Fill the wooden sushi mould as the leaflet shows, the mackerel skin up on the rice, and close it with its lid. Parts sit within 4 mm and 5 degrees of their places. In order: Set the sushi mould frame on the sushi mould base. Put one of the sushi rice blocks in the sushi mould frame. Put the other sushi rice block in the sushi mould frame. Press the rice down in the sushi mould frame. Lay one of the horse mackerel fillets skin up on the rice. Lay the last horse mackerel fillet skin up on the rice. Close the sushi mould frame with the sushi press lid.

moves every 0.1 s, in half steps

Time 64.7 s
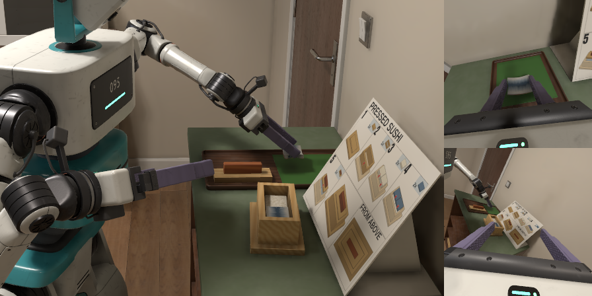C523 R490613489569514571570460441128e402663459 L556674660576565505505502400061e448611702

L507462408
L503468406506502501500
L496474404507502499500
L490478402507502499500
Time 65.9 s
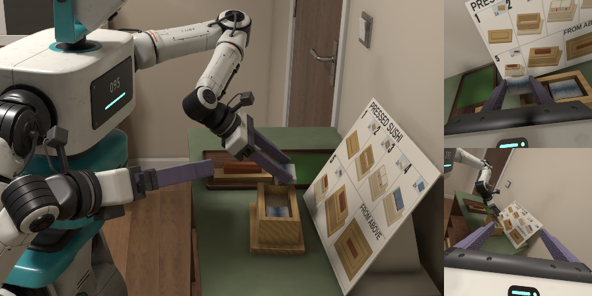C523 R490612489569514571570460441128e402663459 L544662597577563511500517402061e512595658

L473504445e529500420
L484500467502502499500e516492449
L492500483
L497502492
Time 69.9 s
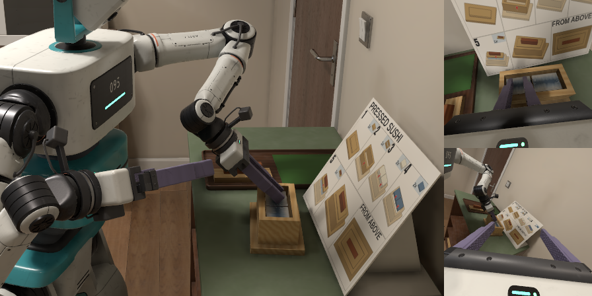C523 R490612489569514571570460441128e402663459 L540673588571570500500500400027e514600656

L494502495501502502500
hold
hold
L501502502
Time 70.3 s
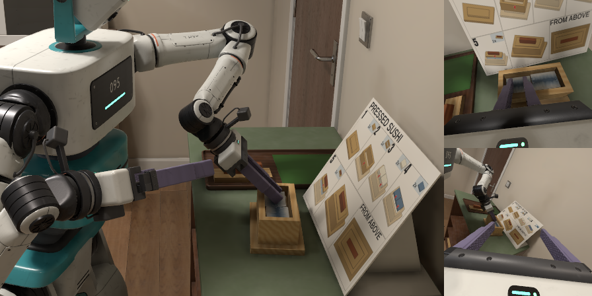C523 R490613489569514571570460441128e402663459 L539673588571571499498501400027e514600655

L504500502
L503496500
L500490500
L500480500
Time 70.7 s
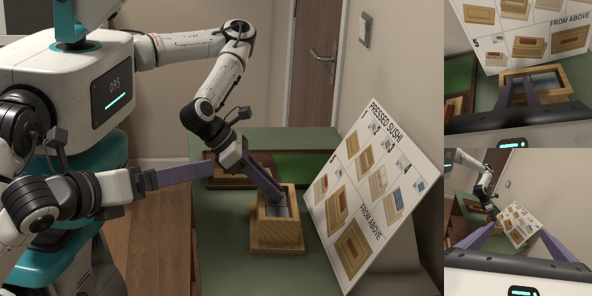C523 R490613489569514571570460441128e402663459 L539672588571571499498501400027e513599656

L502472496499500498540
L501464479499500498540
L501462462500500500540e513474462
L502468460501500502540
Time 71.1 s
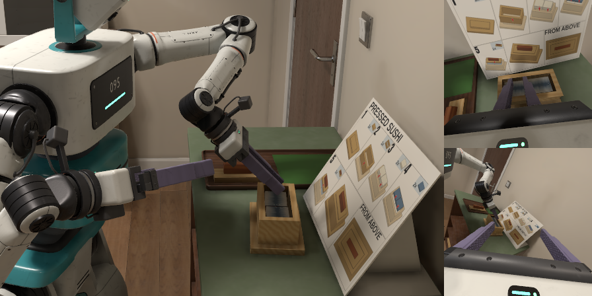C523 R490612489569514571570460441128e402663459 L539666585571571499498500400027e515595652

L501476469500500500540
L501486484500500500540
L501492492500500500540
L500496497500500500533
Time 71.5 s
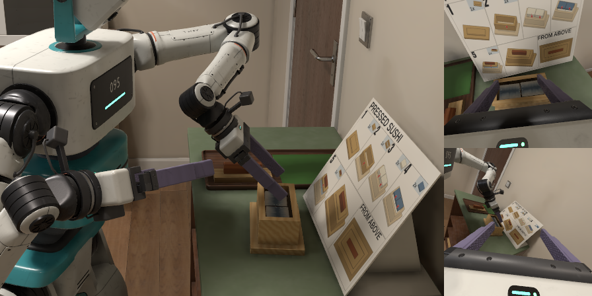C523 R490613489569514571570460441128e402663459 L540661579570571499498500400106e516593648

hold
L500500500
hold
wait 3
L510500510499506498487
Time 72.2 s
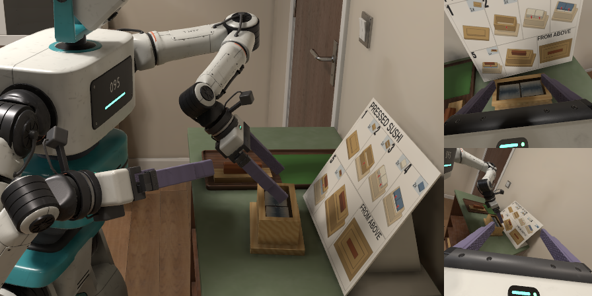C523 R490613489569514571570460441128e402663459 L540661579570571499498500400128e516593648

L524502524499512498500
L536502543500520497500
L546502556500528497510
L546502563499534496500
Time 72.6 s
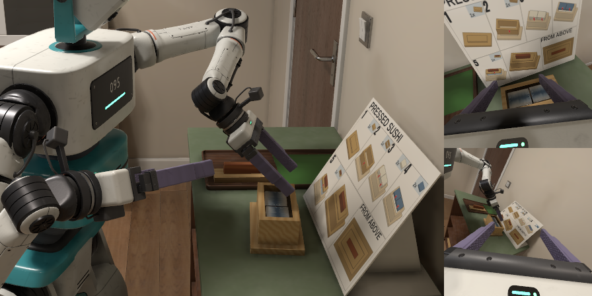C523 R490613489569514571570460441128e402663459 L546661586571570490486501401115e507594667

L541504567499536496500e393514626
L533506565498536497500
L525504562498536497500
L514506560498538497487
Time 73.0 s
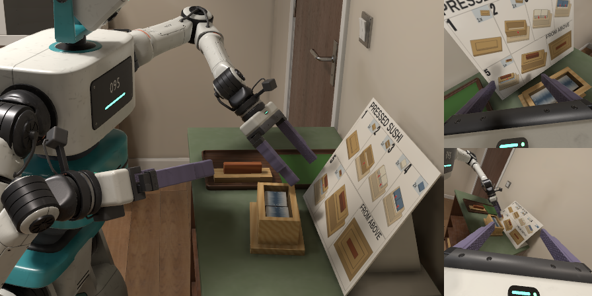C523 R490613489569514571570460441128e402664459 L555663602566568468457500410128e483599691

L508506559496538495500
L502504554498534494500
L496504546499530496500
L489506544499530498500
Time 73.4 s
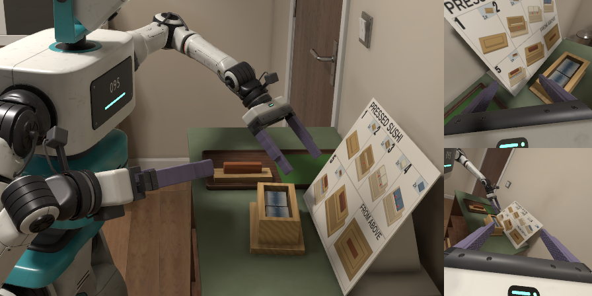C523 R490612489569514571570460441128e402664459 L556664614558565450435500424115e464606699

L483506543498530497500
L477506543498530497500
L467508546498532497500
L457508546498536497500
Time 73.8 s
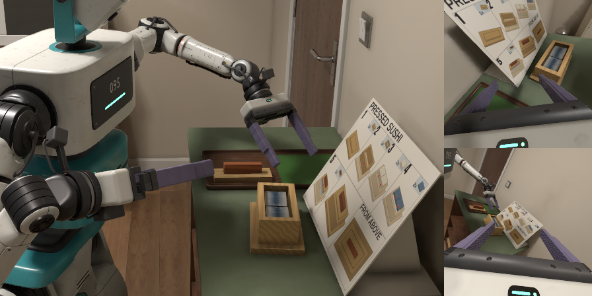C523 R490613489569514571570460441128e402664459 L551665624546563437419500441115e454610701

L447508546498538497500
L439508545496538498500
L430510544496538498500
L425510543496538498500
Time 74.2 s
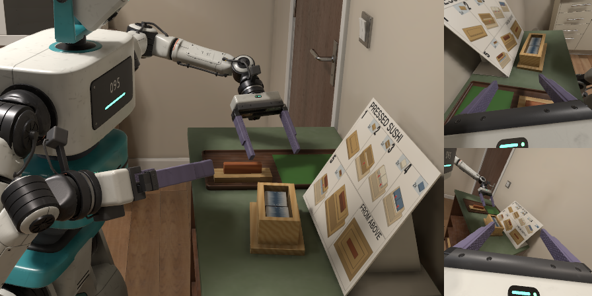C523 R490613489569514571570460441128e402664459 L537667635528560425406500466115e446613702

L419512540497536500500
L423512534497532500500e476514498
L443508524498522501500e483514498
L465506514500514503500
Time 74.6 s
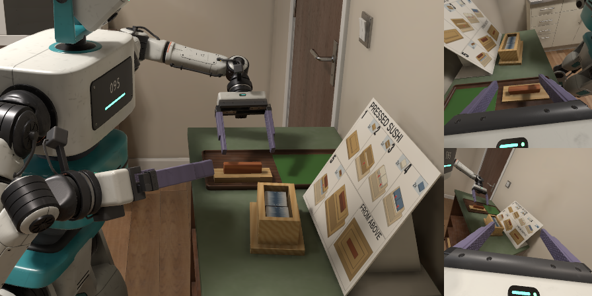C523 R490613489569514571570460441128e402664459 L522669643511557419401501487115e441616701

L481506508501508502500
L490504503
hold
hold
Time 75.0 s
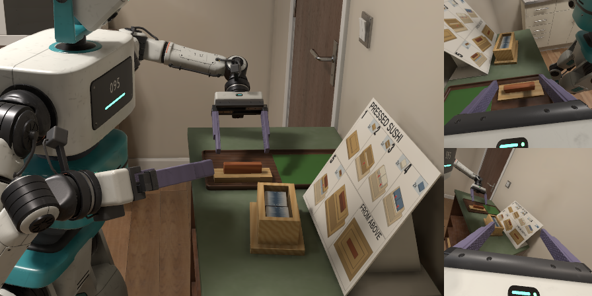C523 R490613489569514571570460441128e402664459 L519670644508557418400500490115e440616701

hold
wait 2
L500508490
L502516480
L502522483500502500500
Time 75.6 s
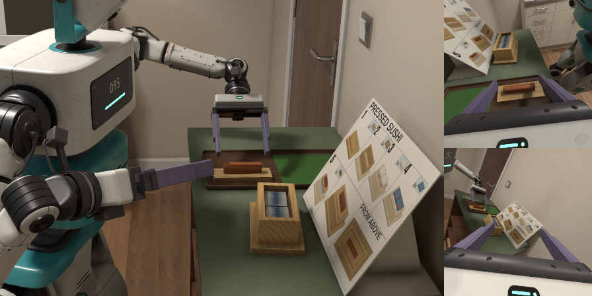C523 R490613489569514571570460441128e402664459 L520671641508557418400500490115e441616701

L501528492
L502530496e517484502
L502528499e512478503
L500526500e514484502
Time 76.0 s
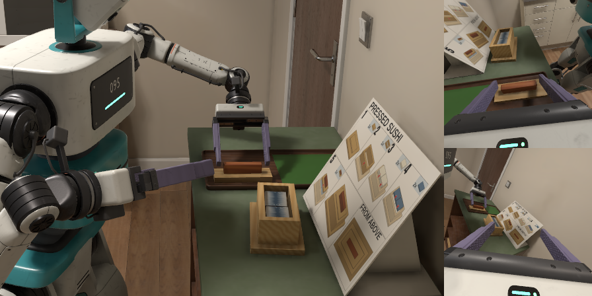C523 R490613489569514571570460441128e402664459 L520678640507557418400500491115e445613702

L500522500e508488501
L500512500
hold
hold
L500500500500500500460
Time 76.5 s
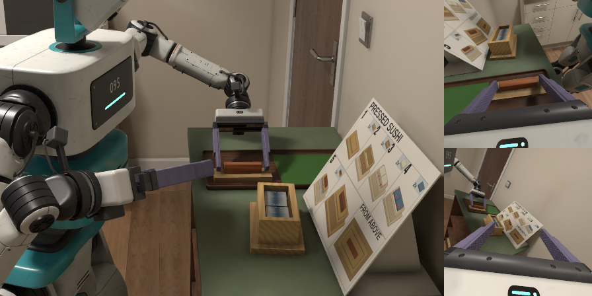C523 R490613489569514571570460441128e402664459 L520681640507557418400500491115e446612702

L500500500500500500460
L500500500500500500460
L500500500500500500460
L500500500500500500490
L500500500500500500490
L500500500500500500490
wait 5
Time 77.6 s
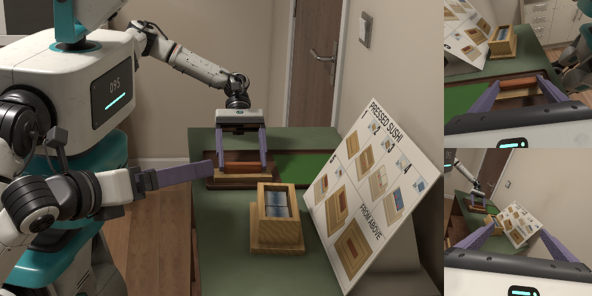C523 R490613489569514571570460441128e402664459 L520681640507557418400500491099e446612702

L500480500
L503458498500498500500
L524440489500490500500
L548430480500484500500
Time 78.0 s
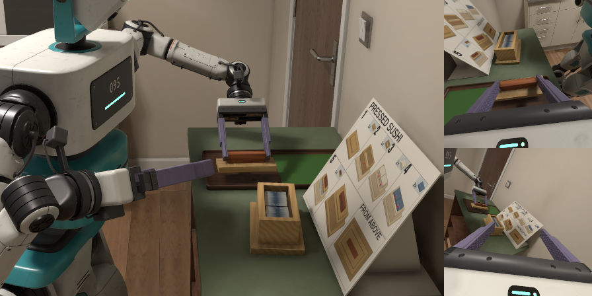C523 R490612489569514571570460441128e402664459 L524671639512558419401500486099e444612702

L569428474500478500500
L581432470499472498500
L583434463499468498500
L582438462499466498500e524494499
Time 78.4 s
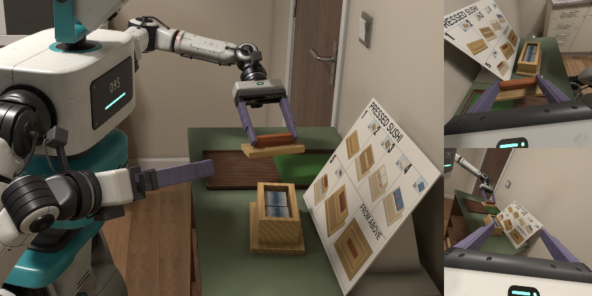C523 R490613489569514571570460441128e402664459 L541656631528558424406500465099e449609702

L574444458499464498500e526496498
L565452457499462498500
L553462454500462500500
L543468451500464500500
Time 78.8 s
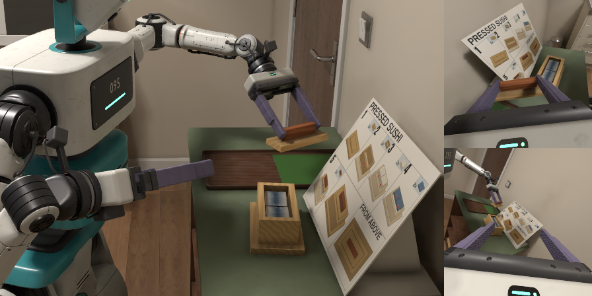C523 R490613489569514571570460441128e402664459 L554646621549558435420500440099e455607701

L532476450500464500500
L522484450499464498500
L512492450497466500500
L505498451498466501500
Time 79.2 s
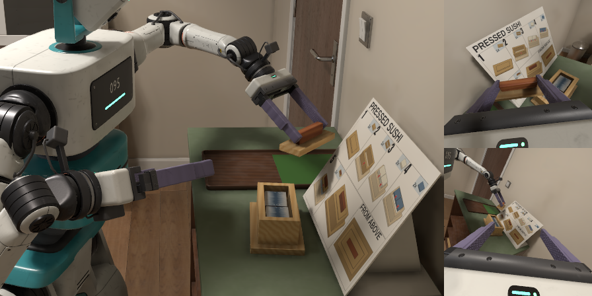C523 R490613489569514571570460441128e402664459 L558643610564558450438500421099e463605700

L496504450500466500500
L490508445500464500500
L481516443500462500500e600480453
L475520441499462498500e616478430
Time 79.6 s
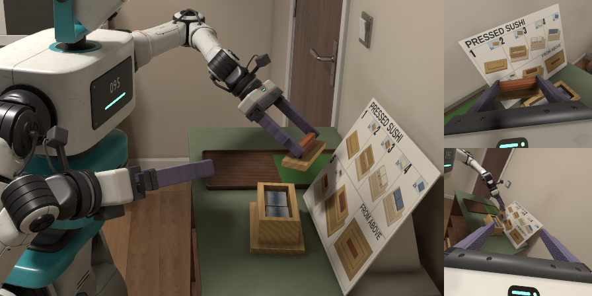C523 R490612489569514571570460441128e402663459 L556646599574558467459501409099e481601692

L465524439499462498500e629490405
L457532438497464500500e628504375
L452536441497466500500
L451536447500470500500e593518352
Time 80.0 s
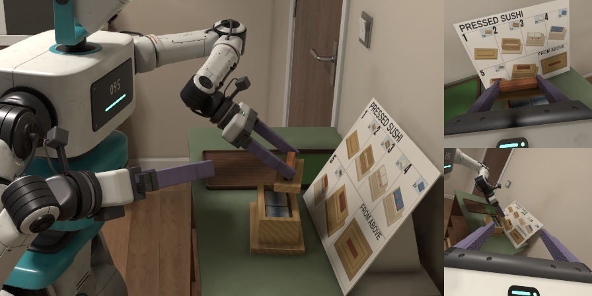C523 R490613489569514571570460441128e402664458 L545653584581557489487500401099e508602666

L461528459501476502500e562510378
L476518476500486500500e531498420
L486512488500492500500e517490459
L494506495e507486477
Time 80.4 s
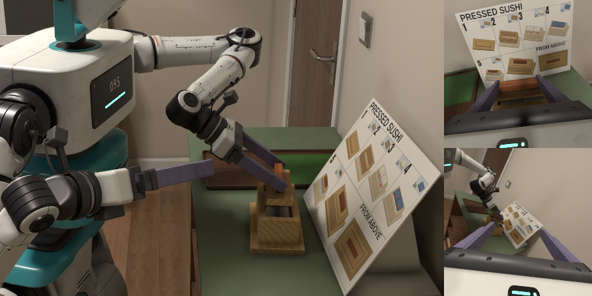C523 R490613489569514571570460441128e402663459 L540657579582557498498500400099e517602646

hold
hold
hold
hold
hold
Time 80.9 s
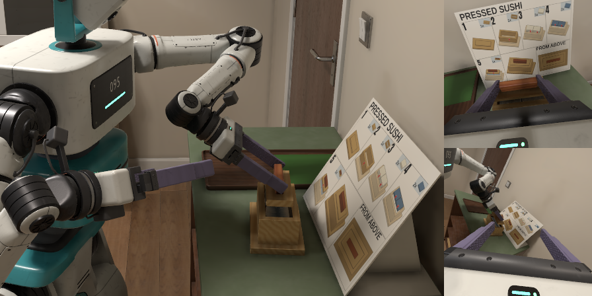C523 R490613489569514571570460441128e402663459 L540657579582557498498500400099e517601645

L499514498e502496493
L499526498e503490485
L502526499e503488485
L500522500e502494486
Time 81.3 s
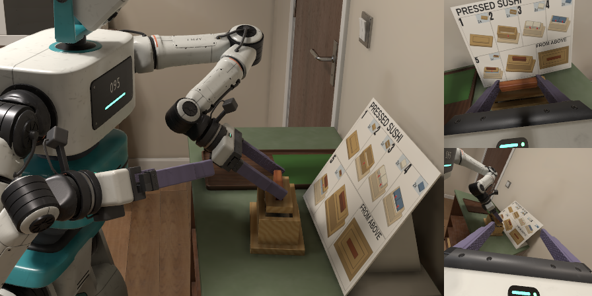C523 R490613489569514571570460441128e402663459 L540661578582557498498500400099e518599643

L500520500e501496489
L500518500e501496489
L500516500e502496493
L500514500e501506494
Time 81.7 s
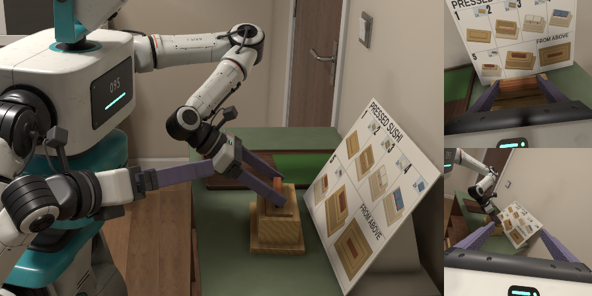C523 R490612489569514571570460441128e402663459 L540665578582557498498500400099e518599641

L500508500e500504497
Le500500500
hold
hold
hold
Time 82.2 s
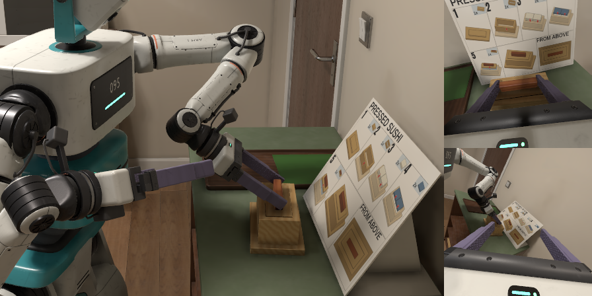C523 R490613489569514571570460441128e402664459 L540666578582557498498500400099e518599640

hold
L498502501500500500529
hold
hold
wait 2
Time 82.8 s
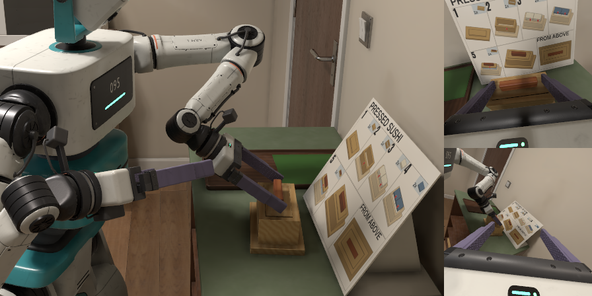C523 R490613489569514571570460441128e402664459 L540667579582557498498500400128e518599641

hold
L500498500
L497486500
L494472499e498470494
L489454499e495446491
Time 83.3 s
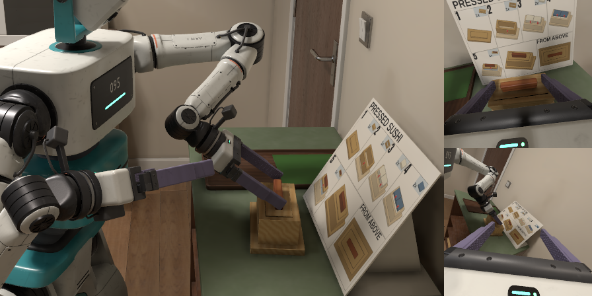C523 R490613489569514571570460441128e402663459 L540665579582557498498500400128e518596640

L487440500e492446499
L493434501e489454511
L498438501e486450511
L500452500e485450507
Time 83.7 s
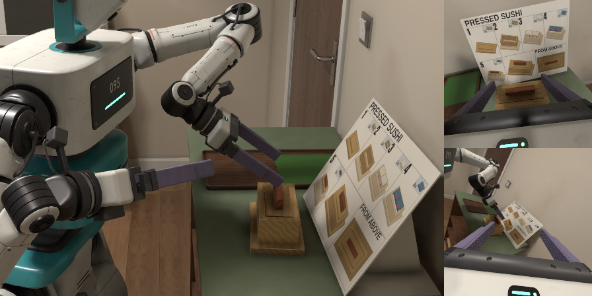C523 R490613489569514571570460441128e402664459 L538650579582557498498500400128e516585642

L500468500e487460503
L500484500
hold
hold
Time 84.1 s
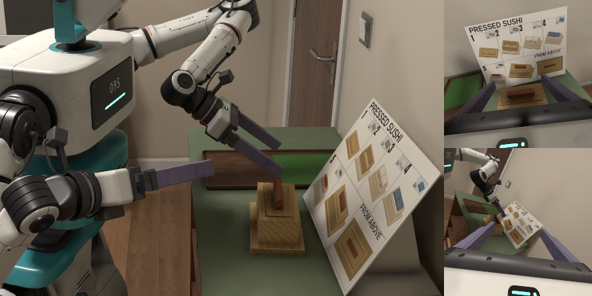C523 R490613489569514571570460441128e402664459 L537646579582557498498500400128e514579642

hold
hold
hold
hold
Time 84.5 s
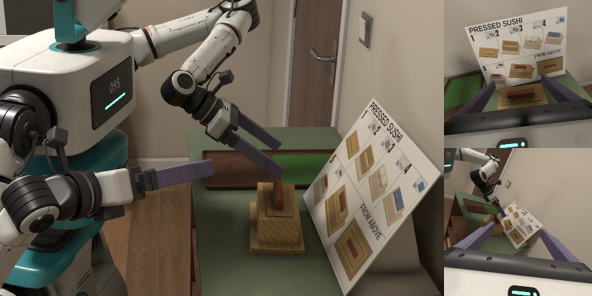C523 R490613489569514571570460441128e402664459 L537646579582557498498500400128e514579642

hold
hold
hold
hold
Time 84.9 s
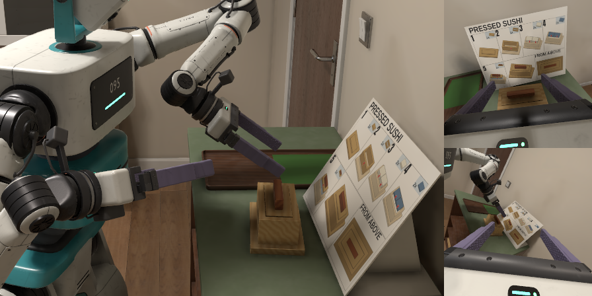C523 R490613489569514571570460441128e402664459 L538646579582557498498500400128e514579642

done
